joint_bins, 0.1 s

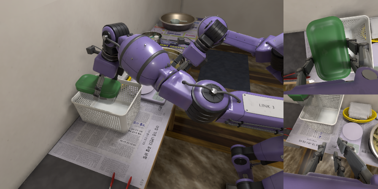R joints 102 69 -37 132 -111 99 87, 585 -89 220, 57 12 -81, -8 -98 -20, 33. L joints 129 40 -58 45 72 -91 -152, 855 74 235, 34 -3 -94, -6 -100 1, 96. Torso joints 274. Camera 577 643 722, 15 -75 -65, -98 -19 -1

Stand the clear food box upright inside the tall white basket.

128 128 128 128 128 128 128 65 127 120 128 123 128 130 125 173 128
